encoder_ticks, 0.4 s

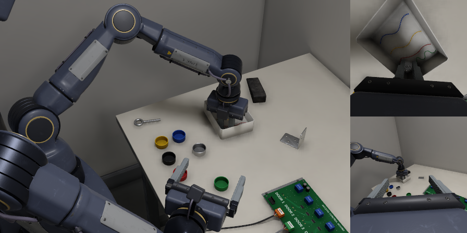R joints 43 -20 -2 142 76 72 48, 334 -212 295, 75 64 -14, 64 -77 -5, 110. L joints 4 60 26 71 133 -66 73, 583 110 17, 0 0 -100, 60 -80 0, 19. Torso joints 419. Camera 4 -724 1049, 32 64 -70, 88 -47 -3
2541,1820,2025,3662,2910,2868,2597,110,2094,2736,2345,2851,3557,1301,2877,19,419

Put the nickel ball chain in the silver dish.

2541,1820,2025,3662,2911,2868,2597,110,2092,2732,2344,2862,3555,1307,2886,19,419
